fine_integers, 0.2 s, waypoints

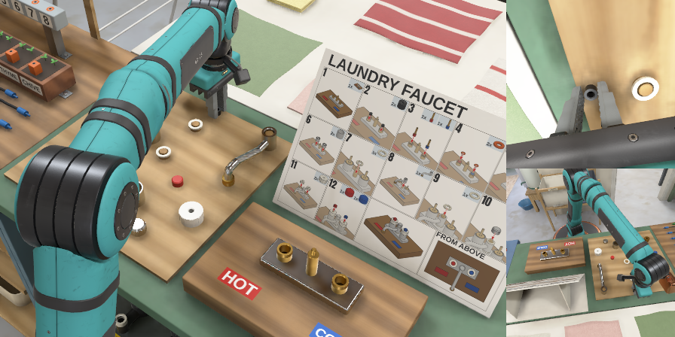R 843 202 23, 0 0 -100, -99 14 0, 19. Camera 4 -327 873, 61 32 -72, 47 -88 0
84297,20193,2277,20613,-23657,-26,1915

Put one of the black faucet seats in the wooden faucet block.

84324,20147,2315,20649,-23699,0,676
